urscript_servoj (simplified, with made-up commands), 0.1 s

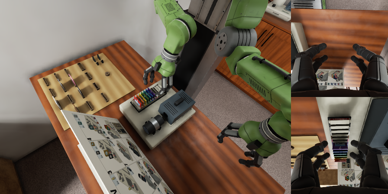R joints -62 -35 59 71 19 -105 4, 299 78 123, 28 0 -96, -1 100 0, 58, tips 19 -37 147, 18 37 147, -18 37 147, -18 -36 146. L joints 54 -23 35 97 53 -139 -91, 258 444 150, 0 0 -100, 0 100 0, 67, tips 18 41 146, 18 -41 146, -18 -41 146, -18 41 146. Torso joints 807. Base. Camera 600 329 623, -39 -39 -83, -78 62 8
right: servoj([-1.0772, -0.6096, 1.0244, 1.2380, 0.3263, -1.8316, 0.0751])
right: rq_move(137)
right: set_thumb([0.019, -0.037, 0.147])
right: set_index([0.018, 0.037, 0.147])
right: set_middle([-0.018, 0.037, 0.147])
right: set_ring([-0.018, -0.036, 0.146])
left: servoj([0.9449, -0.4035, 0.6070, 1.6867, 0.9324, -2.4301, -1.5828])
left: rq_move(120)
left: set_thumb([0.018, 0.041, 0.146])
left: set_index([0.018, -0.041, 0.146])
left: set_middle([-0.018, -0.041, 0.146])
left: set_ring([-0.018, 0.041, 0.146])
set_torso([0.807])
set_base([0.000, 0.000, 0.0000])

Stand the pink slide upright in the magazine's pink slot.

right: servoj([-0.9907, -0.6504, 1.0601, 1.2801, 0.3739, -1.8707, 0.0001])
right: rq_move(136)
right: set_middle([-0.018, 0.038, 0.147])
right: set_ring([-0.018, -0.037, 0.147])
left: set_thumb([0.018, 0.042, 0.146])
left: set_index([0.018, -0.042, 0.146])
left: set_middle([-0.018, -0.042, 0.146])
left: set_ring([-0.018, 0.042, 0.146])
set_base([0.000, 0.000, -0.0001])
